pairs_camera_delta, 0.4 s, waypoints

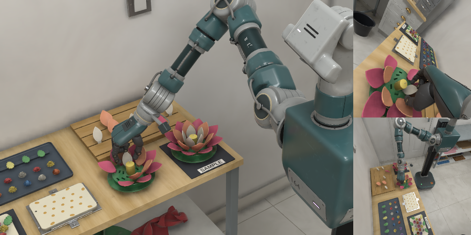R -147 121 1562, -3 75 66, -93 21 -28, 20, tips 15 22 124, 15 71 125, 6 43 73, -10 41 63, -22 40 57. Base. Camera 1035, -5 -82 -57

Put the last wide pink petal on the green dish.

position x=+0 y=-2 z=-2 grip=+1 thumb thumb_x=+0 thumb_y=-1 thumb_z=+0 index index_x=+0 index_y=+1 index_z=+0 middle middle_x=+0 middle_y=+0 middle_z=+1 ring ring_x=+0 ring_y=+0 ring_z=+3 little little_x=+1 little_y=+0 little_z=+3 | base forward=+0 left=+0 turn_left=+0.0
